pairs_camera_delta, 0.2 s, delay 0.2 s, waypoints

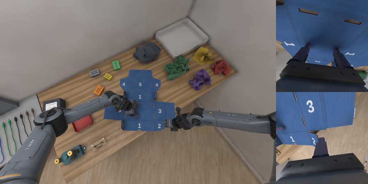R 193 229 832, -32 33 89, 95 14 29, 0. L -5 135 892, 47 33 82, 2 -93 36, 79. Base. Head 0 69. Camera 900, 0 -36 -93

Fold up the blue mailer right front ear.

R: position x=-51 y=-8 z=-18 rotation rx=+0.2 ry=-1.0 rz=+0.4 | L: position x=+2 y=+7 z=+8 rotation rx=+0.1 ry=-0.1 rz=+0.2 grip=-1 | base forward=+0 left=+0 turn_left=+0.1
